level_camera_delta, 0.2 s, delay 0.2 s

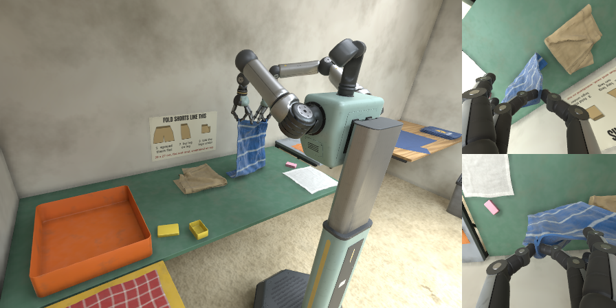R 253 444 1547, -2 100 4, -85 0 -53, 2, tips 0 -13 143, 23 78 145, 0 7 143, -23 83 144. L 79 423 1437, -2 100 2, -98 -2 19, 0, tips 0 10 144, 23 -77 146, 0 -8 145, -23 -77 145. Base. Camera 830, 3 42 91, 100 -7 0

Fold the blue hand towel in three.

R521548464498500499498t500519490i500500500m500475485r500505496 L522549463497503499500t500491496i500500500m500512494r500500500 B500500500
